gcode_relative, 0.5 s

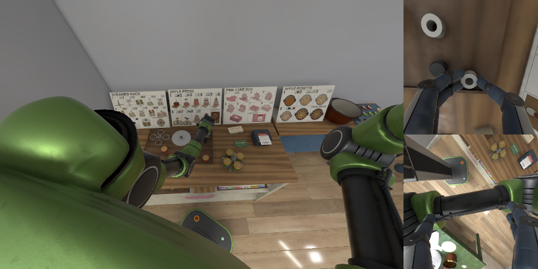R 274 -202 1500, 0 0 -100, 100 0 0, 126, tips 0 -75 146, 12 74 147, -12 74 147. L 656 351 835, 0 0 -100, 87 49 0, 21, tips 0 18 145, 12 -19 146, -12 -20 147. Base. Head 33 54. Camera 97 41 1706, 49 32 -81, 54 -84 0

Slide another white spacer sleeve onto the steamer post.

T1 G91 G1 X-0.1 Y0.0 Z0.0
T2 G91 G1 X-27.6 Y-81.1 Z50.5 A0.1 B-0.2 C-4.0 S5.9
